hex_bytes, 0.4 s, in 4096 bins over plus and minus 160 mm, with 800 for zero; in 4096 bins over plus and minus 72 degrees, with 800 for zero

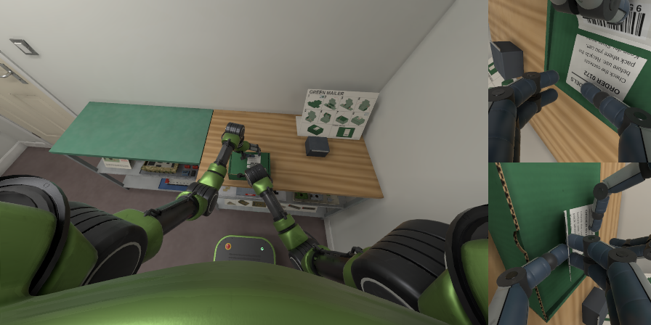R 54 799 422, 3 61 79, 3 -79 61, 0, tips 0 -8 145, 12 5 146, -12 4 146. L 66 793 507, 70 71 4, -71 70 -3, 24, tips 0 21 146, 12 -20 146, -12 -20 147. Base. Camera 1702, 0 87 50, 100 0 0

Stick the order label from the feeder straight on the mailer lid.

7FF8007FE800800800FFE8008008008008008008008008009B08237F2800800800B768007F07FA800800800800800800800800800
